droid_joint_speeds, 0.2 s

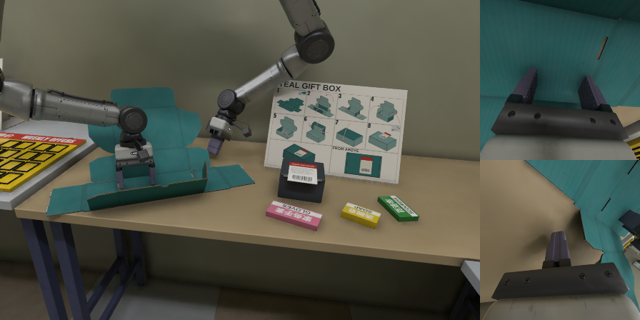R joints 26 43 -90 91 73 -47 -16, 214 -182 34, -36 37 -86, -76 43 50, 0. L joints -15 19 -65 97 4 -76 78, 38 42 18, -17 -4 -98, -22 98 0, 72. Torso joints 604. Base. Camera -771 -123 457, 90 -14 -42, -13 -99 5

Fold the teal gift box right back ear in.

[0.00, 0.00, 0.00, 0.00, 0.00, 0.00, 0.01, 1.00, 0.00, 0.00, 0.00, 0.00, 0.00, 0.00, 0.00, 0.23, 0.000, 0.000, 0.000, 0.00]
